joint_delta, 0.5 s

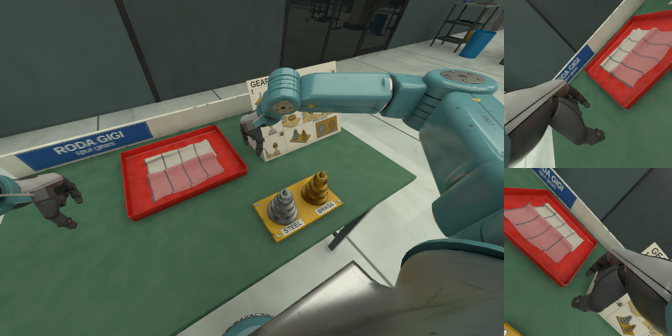R joints 98 58 -91 114 -119 69 -122, 531 -243 155, -6 0 -100, 100 7 -6, 33, tips 15 14 125, 15 80 126, 6 43 74. L joints 91 54 -83 115 57 -75 61, 529 215 154, -5 0 -100, -100 7 5, 35, tips 15 -12 125, 15 -82 125, 7 -43 74. Torso joints 270. Base. Camera 153 -38 524, 60 -32 -73, -48 -88 0

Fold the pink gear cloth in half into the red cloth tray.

R540647538625527544503515t500490500i500509500m500500501 L523686554611559492456511t500508500i500492500m500500500 B500500500
